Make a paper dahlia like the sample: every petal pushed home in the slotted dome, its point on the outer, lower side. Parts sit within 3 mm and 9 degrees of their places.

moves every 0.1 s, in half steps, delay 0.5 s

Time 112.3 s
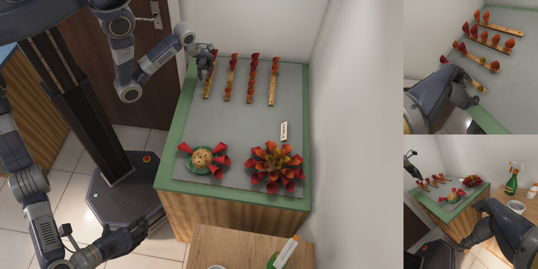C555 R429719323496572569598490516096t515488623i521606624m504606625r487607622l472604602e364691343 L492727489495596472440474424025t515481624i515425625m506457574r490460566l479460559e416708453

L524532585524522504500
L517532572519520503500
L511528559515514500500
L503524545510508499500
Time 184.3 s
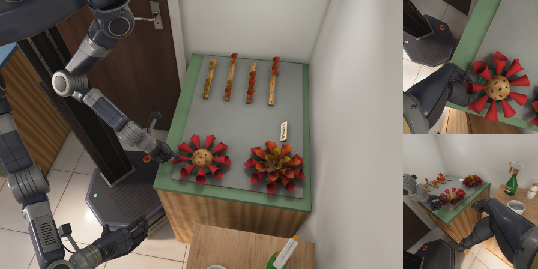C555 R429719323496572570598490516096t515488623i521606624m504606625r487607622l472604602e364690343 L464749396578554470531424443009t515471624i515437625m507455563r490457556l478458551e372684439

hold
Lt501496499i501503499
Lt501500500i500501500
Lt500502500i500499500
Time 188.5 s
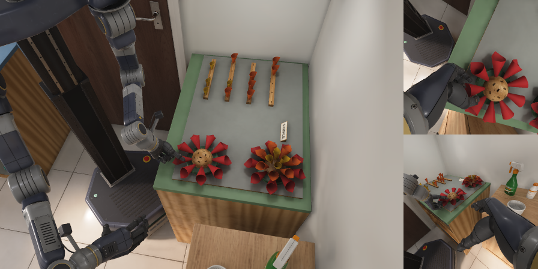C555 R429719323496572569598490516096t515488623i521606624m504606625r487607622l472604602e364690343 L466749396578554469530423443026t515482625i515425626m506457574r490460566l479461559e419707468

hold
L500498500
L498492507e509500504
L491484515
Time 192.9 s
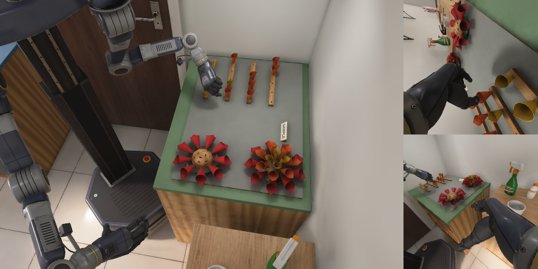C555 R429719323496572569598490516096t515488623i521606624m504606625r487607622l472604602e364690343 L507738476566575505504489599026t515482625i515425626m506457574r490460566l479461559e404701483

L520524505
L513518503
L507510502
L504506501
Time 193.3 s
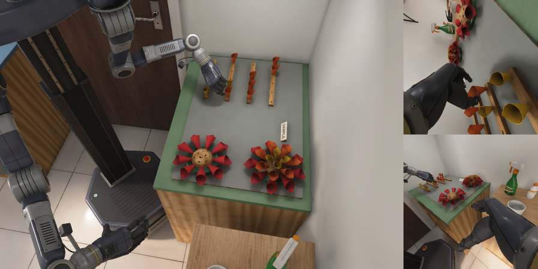C555 R429719323496572569598490516096t515488623i521606624m504606625r487607622l472604602e364690343 L511742479563577507491498600026t515482625i515425626m506457574r490460566l479461559e407703480

hold
hold
L499500502
hold
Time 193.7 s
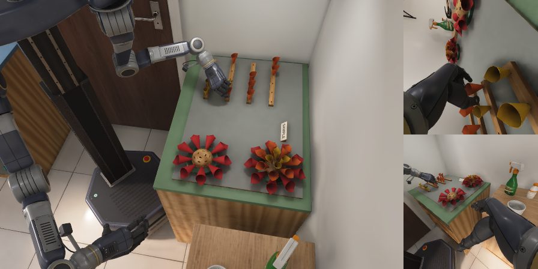C555 R430719323496572569598490516096t515488623i521606624m504606625r487607622l472604602e364690343 L515746480563578507490498600026t515482625i515425626m506457574r490460566l479461559e410703482

hold
L498498501
hold
L496498499
hold
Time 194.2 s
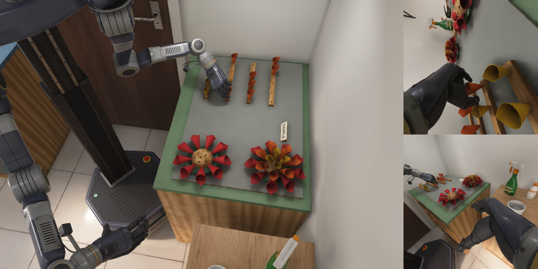C555 R429719323496572569598490516096t515488623i521606624m504606625r487607622l472604602e364690343 L515747480563578507490498600026t515482625i515425626m506457574r490460566l479461559e411703482

L498498499
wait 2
Lt500495500i500504500
Lt500487500i500512500
Li500512500
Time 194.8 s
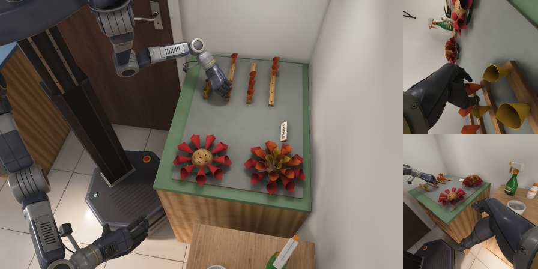C555 R429719323496572569598490516096t515488623i521606624m504606625r487607622l472604602e364690343 L515747480563578507490498600026t515482625i515425626m506457574r490460566l479461559e411703482

Lt500488500i500513500
Lt500498499i500503499
Lt501494497i501507497m500500498r500500498l500500498
Lt501492496i501509496m500500497r500500497
Ll501500497e495492520
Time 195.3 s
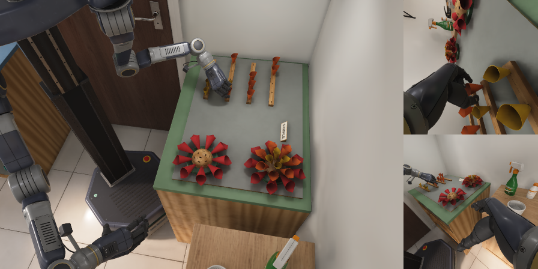C555 R429719323496572569598490516096t515488623i521606624m504606625r487607622l472604602e364690343 L515747480563578507490498600019t515477625i515429626m506457574r490460566l479461559e411703482

Lt500490498i501509498m500500497r500500497e490482542
Lm500500497r500500497l501499497e489476553
Lm500500497r500500497e491472552
L499492502m500500497r500500497l500500498e495474543
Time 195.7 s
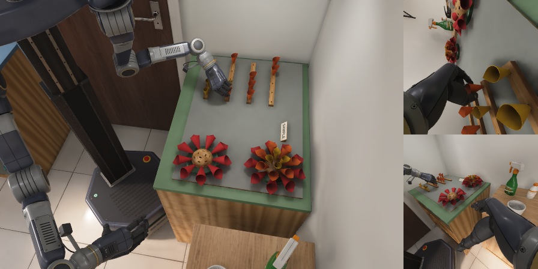C555 R429719323496572569598490516096t515488623i521606624m504606625r487607622l472604602e364690343 L515747480563578507490498600011t515472625i515435626m506457573r490460566l479461559e411703482

L498480501t501492498m500500497r500499497l500500498e496484526
L498474499
L497474497m500500497r500499498l500499498
L495478489
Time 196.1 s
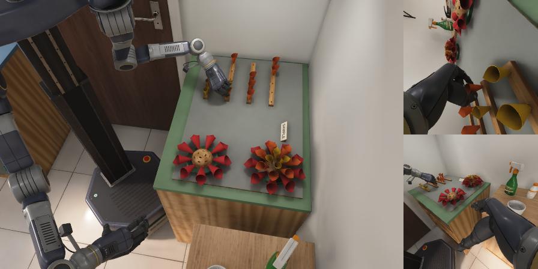C555 R429719323496572569598490516096t515488623i521606624m504606625r487607622l472604602e364691343 L515747480563578507490498600008t515470624i515437625m506456569r490460562l479461556e409700489

L489484472
L480486449m500499498r499499499l500499499
L473484429
L464482412
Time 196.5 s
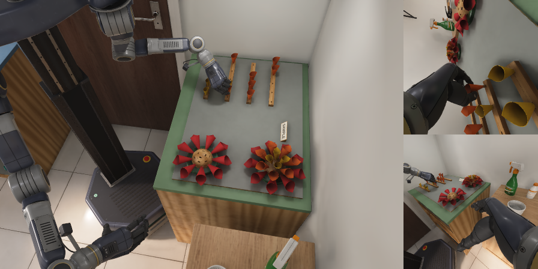C555 R430719323496572569598490516096t515488623i521606624m504606625r487607622l472604602e364691343 L515744480563578507490498600007t515469624i515437625m506456566r490459558l479460553e408696496

L459480405r500499499
L456476404
L452476405
L448476406501498496500
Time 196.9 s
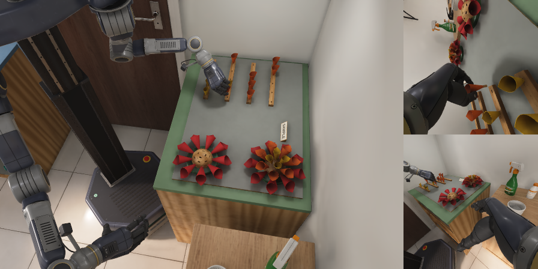C555 R430719323496572569598490516096t515488623i521606624m504606625r487607622l472604602e364691343 L513740473563578507490498600007t515469624i515438625m506456563r490459557l479459552e405696494

L444476405505496488500
L446474413508494483500
L454476427511492480500
L460480436511490479500
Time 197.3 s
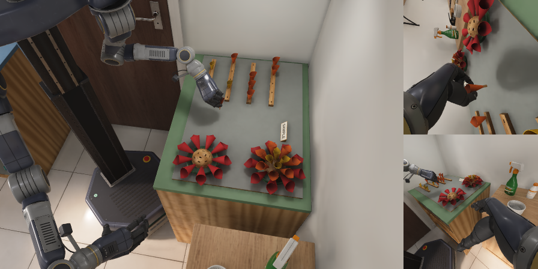C555 R429719323496572569598490516096t515488623i521606624m504606625r487607622l472604602e364691343 L505736453563577508490498599007t515469624i515438625m506455562r490458556l478459551e398695491

L468480442510488483500
L479480445510488489500e482508447
L498484453507490502500e528530466
L515492463503492518500
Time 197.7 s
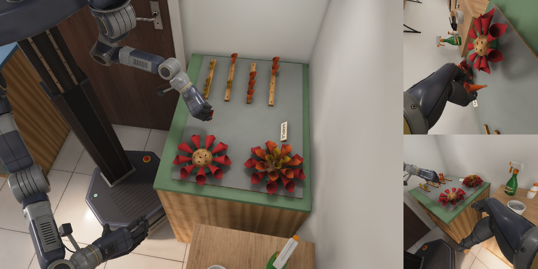C555 R429719323496572569598490516096t515488623i521606624m504606625r487607622l472604602e364691343 L494730433568572513486495599007t515468624i515438625m506455562r490458556l478459551e390692488

L529498470501494529500
L536504470499498535500
L536506470498498538500
L534508472496500538500
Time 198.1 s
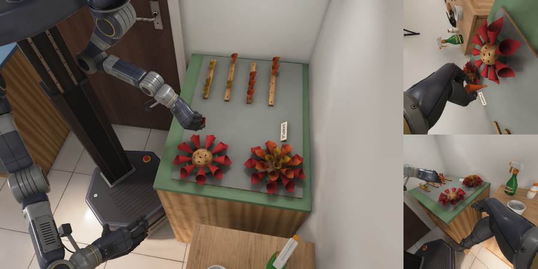C555 R429719323496572569598490516096t515488623i521606624m504606625r487607622l472604602e364691343 L487725419574561526475489596006t515468624i515438625m506455562r490458556l478459551e384694475

L533508475496500538500
L531510475496500538500
L531510475496502538500
L529512476496502538500
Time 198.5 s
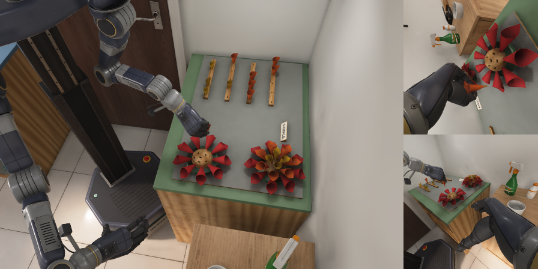C555 R429719323496572569598490516096t515488623i521606624m504606625r487607622l472604602e364691343 L494725411558576529475483595006t515468624i515438625m506455562r490458556l478459551e406706465

L527512476496502538500
L525514477495502536500
L521516476496502532500
L515516478497502528500
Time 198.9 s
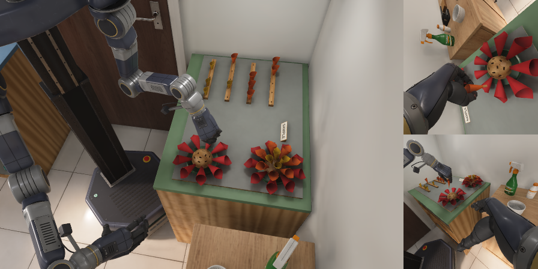C555 R429719323496572569598490516096t515488623i521606624m504606625r487607622l472604602e363691344 L500728405534590527481479596006t515468624i515438625m506455562r490458556l478459551e428709457

L508518481497502521500
L501520487498502515500
L494518493
L489512499499500502500
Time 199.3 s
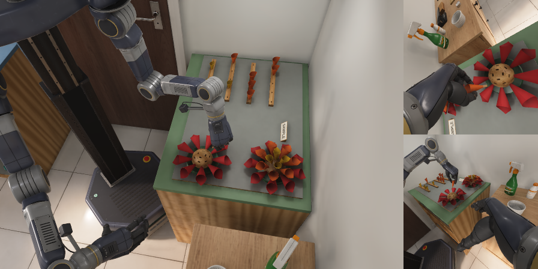C555 R429719323496572569598490516096t515488623i521606624m504606625r487607622l472604602e363691344 L505731400510597524488477597006t515468624i515438625m506455562r490458556l478459551e442706453

L488508503
L493504504
hold
L498500501
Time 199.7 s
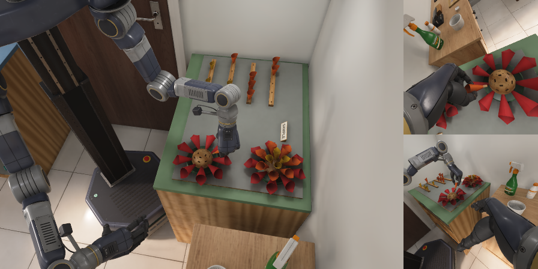C555 R430719323496572569598490516096t515488623i521606624m504606625r487607622l472604602e363691344 L506735395493597523494477597006t515468624i515438625m506455562r490458556l478459551e450703450

L498500501
hold
hold
hold
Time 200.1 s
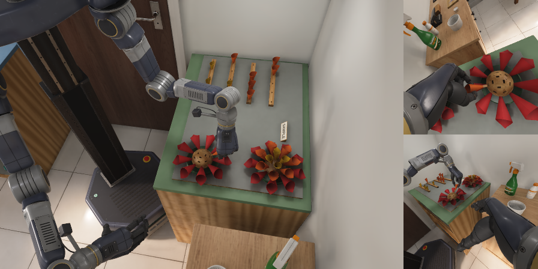C555 R429719323496572569598490516096t515488623i521606624m504606625r487607622l472604602e363691344 L504737395492597522494477597006t515468624i515438625m506455562r490458556l478459551e449704450

L496500499504498499500
L493502498505496497500
L494504500
L494504502
L494502502
hold
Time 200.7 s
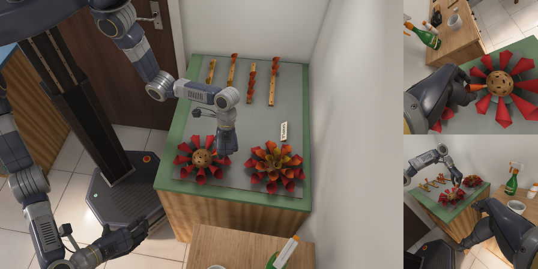C555 R429719323496572569598490516096t515488623i521606624m504606625r487607622l472604602e363691344 L504738395492597522494477597006t515468624i515438625m506455562r490458556l478459551e449704450

L497500503
hold
hold
hold
